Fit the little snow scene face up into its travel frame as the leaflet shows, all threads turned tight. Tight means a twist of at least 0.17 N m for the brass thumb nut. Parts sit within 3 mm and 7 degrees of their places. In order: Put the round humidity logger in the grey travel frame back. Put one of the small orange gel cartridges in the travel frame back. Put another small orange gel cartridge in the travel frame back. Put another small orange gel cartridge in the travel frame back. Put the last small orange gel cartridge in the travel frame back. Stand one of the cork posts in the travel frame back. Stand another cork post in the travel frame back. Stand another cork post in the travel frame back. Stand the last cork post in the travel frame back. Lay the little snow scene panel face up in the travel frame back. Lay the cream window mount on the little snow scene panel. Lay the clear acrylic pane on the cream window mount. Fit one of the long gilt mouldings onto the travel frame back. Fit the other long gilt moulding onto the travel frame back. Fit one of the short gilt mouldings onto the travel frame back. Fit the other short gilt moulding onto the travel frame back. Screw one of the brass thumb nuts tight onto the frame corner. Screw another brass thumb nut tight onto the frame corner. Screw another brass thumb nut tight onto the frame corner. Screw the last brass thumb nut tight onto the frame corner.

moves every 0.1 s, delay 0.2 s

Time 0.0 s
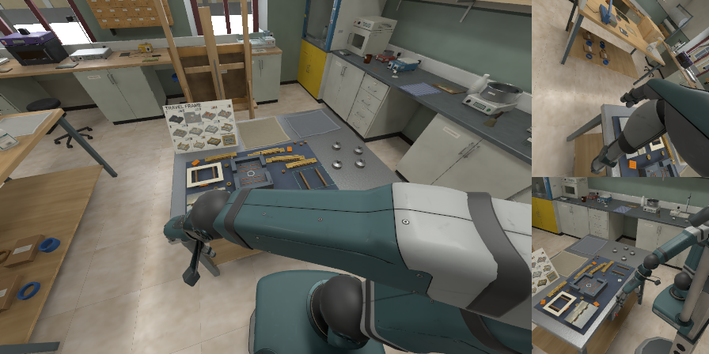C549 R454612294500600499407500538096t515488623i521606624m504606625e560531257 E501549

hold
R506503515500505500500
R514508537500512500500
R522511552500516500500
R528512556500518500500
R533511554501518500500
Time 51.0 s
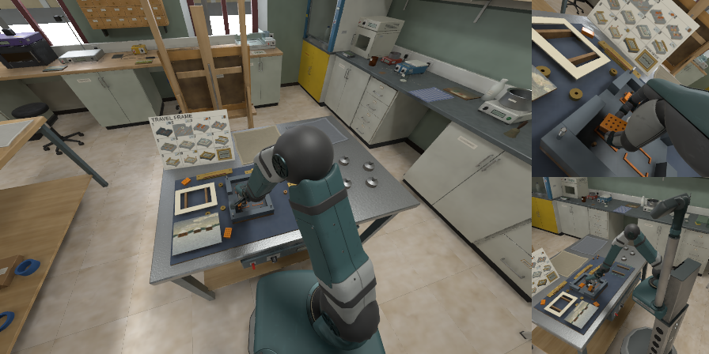C549 R472676368489599496460499591016t515525624i515566626m506545562e516548308 E501549

R502507501
R503507501
R503507501500500500500
R502506501
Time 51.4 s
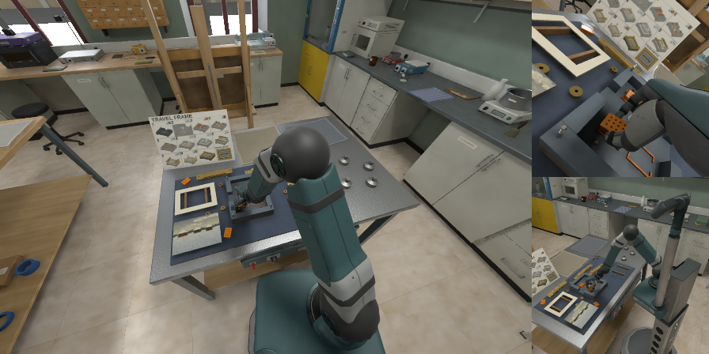C549 R473679369489599497461499592015t515525624i515566626m506545562e516550310 E501549

hold
Rt501504499i501496499
Rt500501500i500501500
Rt500498500i500503500
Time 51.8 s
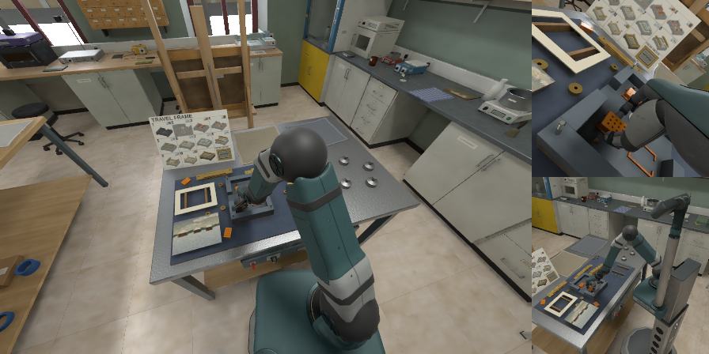C549 R473680369489599497461498592016t515524624i515565626m506545562e515551311 E501549

Rt500496500i500504500
Rt500494500i500508500m500499503
R500501500500500500500t500495500m500499506
R500500500t500498500i500503500
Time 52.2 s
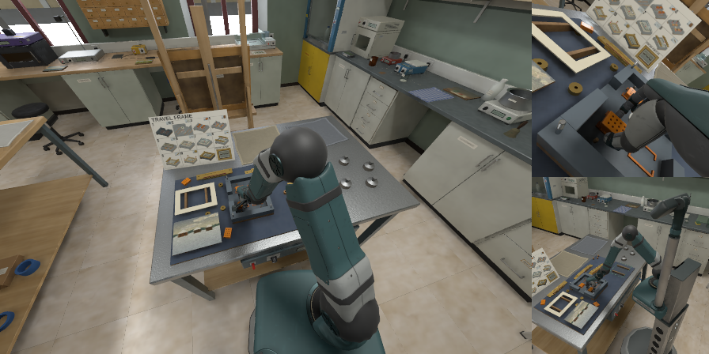C549 R473681369489599497461499592022t515520624i515571626m506545563e515551311 E501549

Rt500502500m500500506
Ri500499499m500500506
hold
Ri500499500m500500503
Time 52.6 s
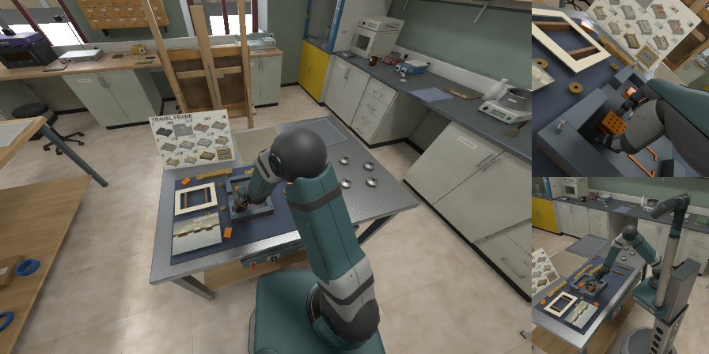C549 R473681369489599497461499592024t515520624i515573626m506544571e515551311 E501549

hold
hold
R500492500
R500483499t500504500i500495500
R499470497i500494500
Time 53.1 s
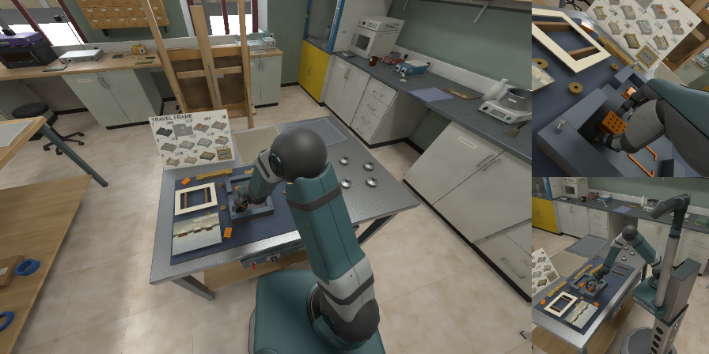C549 R473679369489599497461499592023t515520624i515573626m506544574e516550310 E501549

R497463492500499501500t500504500i500494500
R493471476499498502500t500504500i500494500
R488484460498497503500t500504500i500494500
R484493452497497504500t500504500i500494500
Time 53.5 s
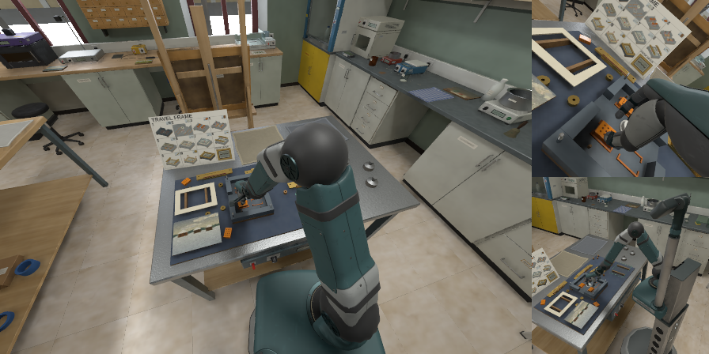C549 R471666362487599496459498591014t515526624i515565626m506544574e520542300 E501549

R483496450497496504500t500504500i501494500
R482497450497495504500t500504500i501494500
R482498450497495504500t500504500i501494500
R483503452497495504500t500504500i501494500
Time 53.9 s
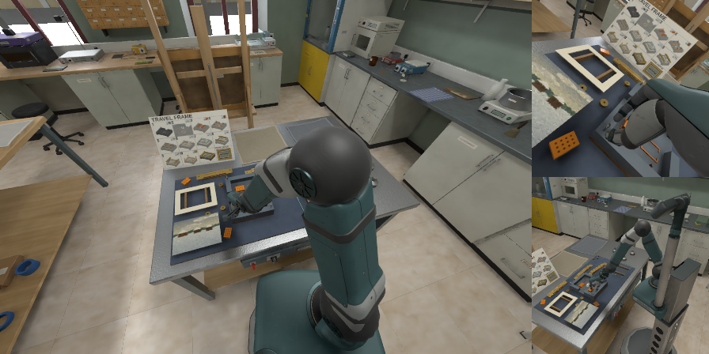C549 R465664343482598492454499589006t515530624i516558626m506544574e521538290 E501549

R484510455497494503500t500505500i501494499
R488520468498496502500t500505500
R493528482498498502500t500505500
R496533493t500505500
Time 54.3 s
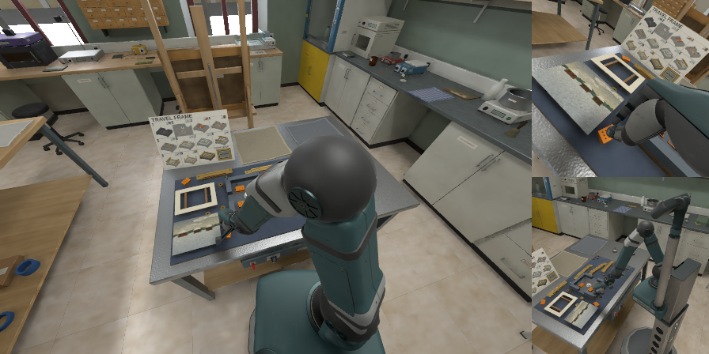C549 R459668326478597487448500585000t515535624i517551625m506544574e516538287 E501549

R498532497t500505500
R499520499t500505500
Rt500504499i500497500
Rt500505498i500495499m500500497
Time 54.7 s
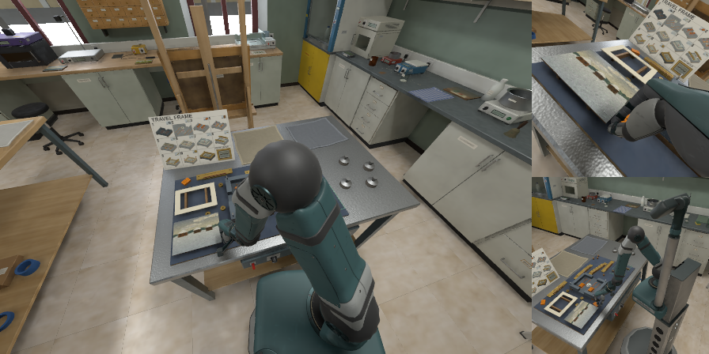C549 R458681324478596486448500585000t515540625i517552625m506544574e507545294 E501549

hold
R500501500m500500497
R500506500m500500497
R501512500
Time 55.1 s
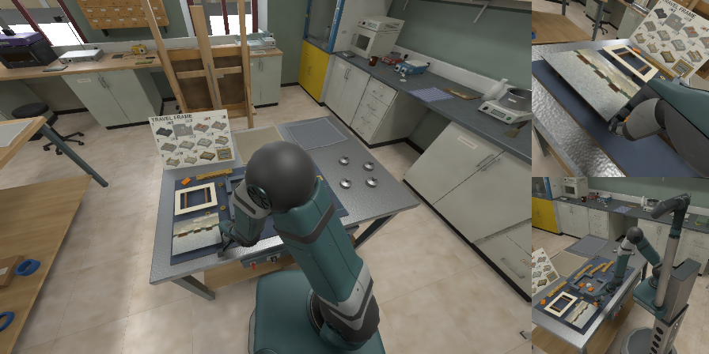C549 R458681324478596486448500585000t515540624i517551625m506544571e506546294 E501549

R501514501m500500498
R500512501
R500507502500500500500
R500502505
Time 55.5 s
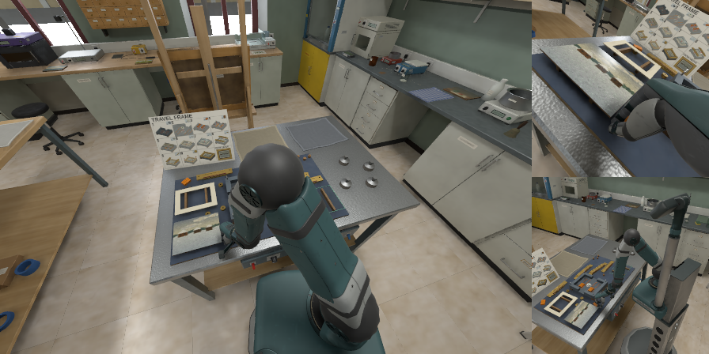C549 R458686324478596486448500585000t515540624i517551625m507544568e502550297 E501549

R499500509500501500500t500506498i501495498
R498500512500502500500t500505498i501497499
R499500513500502500500t500504498
R499500513500502500500
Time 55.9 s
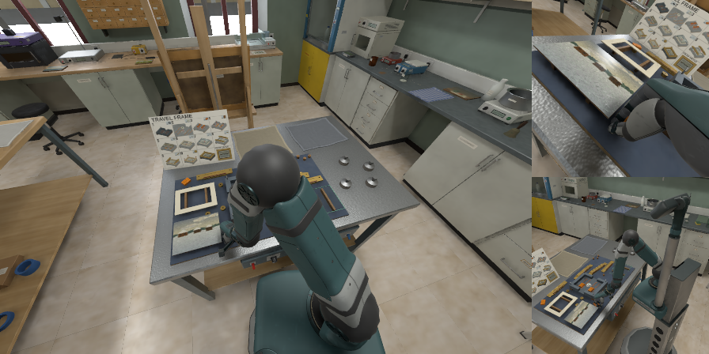C549 R458686328478597487450500586000t515540624i517551625m507544568e502550299 E501549

R499500508
R500499503
R501493500i500497499
R500487499i500498499
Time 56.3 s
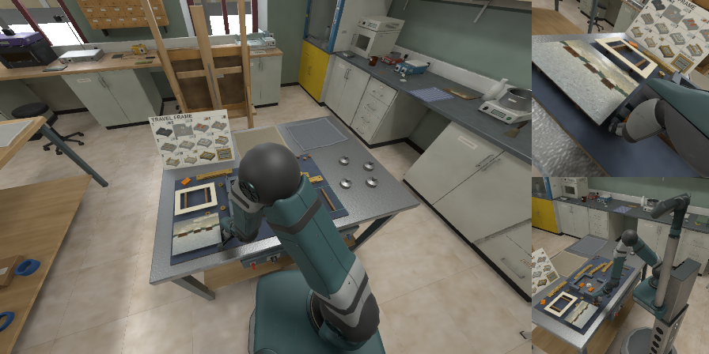C549 R457686331478597487451500587000t515539624i517551625m507544568e503551300 E501549

R500484498t500497500i499504501m500500501
R500485498t500486501i499516502m500500504
R500490499t500479501i498524501m500500505
Rt500482500i499520499m500500504
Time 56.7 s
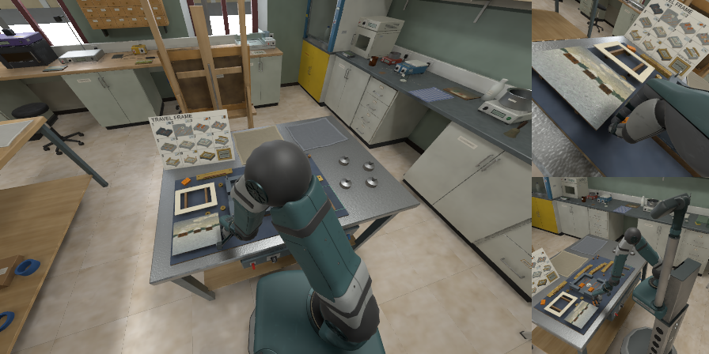C549 R457680330477597487451500587000t515535624i516556627m507544570e507546296 E501549

hold
Rt500497500
Ri500501500
R500500501501499499500t500497500i500503500
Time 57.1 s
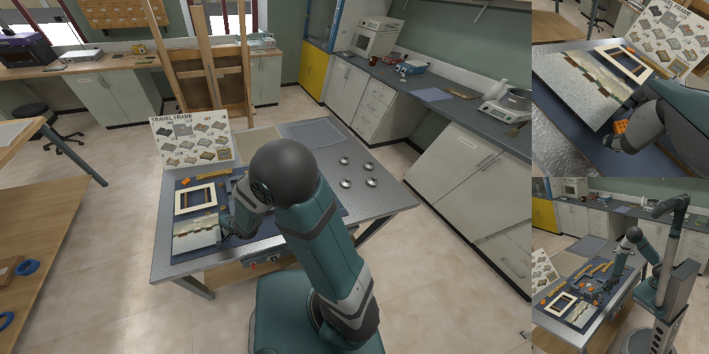C549 R457679330477597487451500587027t515518624i515576626m507544574e508546296 E501549

R501501507506490493500
R502502514512479487500i500502500
R502502517515474484500i500500499
R502501516514475484500i500499500
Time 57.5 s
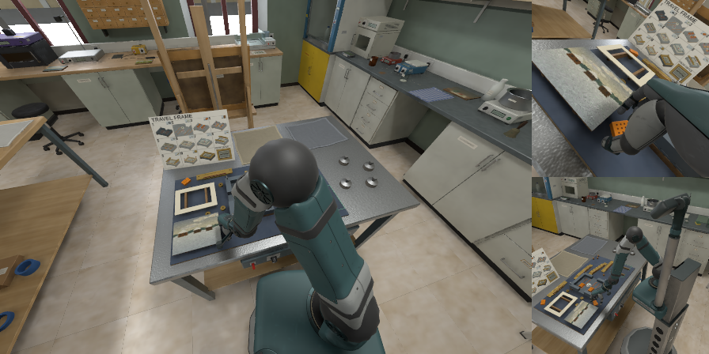C549 R458680335492600496434498575031t515516624i515579626m507544574e508546296 E501549

R502501510509484490500
hold
hold
R500499500
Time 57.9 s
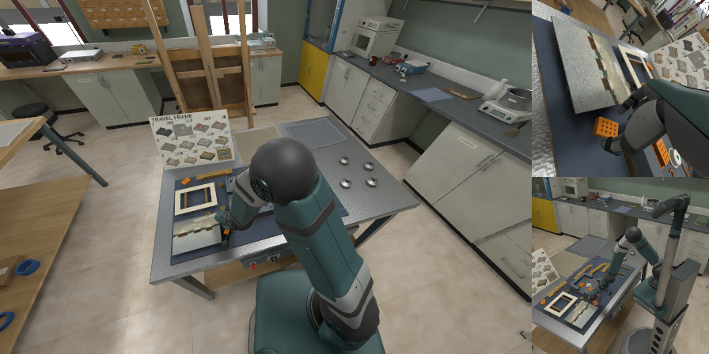C549 R459680338504600506421500561030t515515624i515578626m507544574e508547297 E501549

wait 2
R500506500
R501512500
R500514500
R500511500
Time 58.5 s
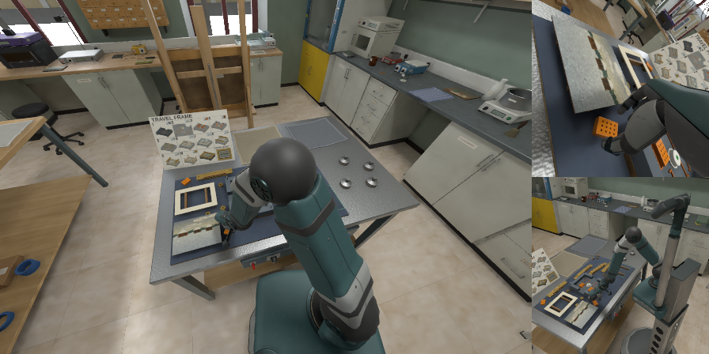C549 R459683338504600506421500561030t515515624i515578626m507544574e506548299 E501549

R501506499
hold
hold
R500500500t501505500i500494500
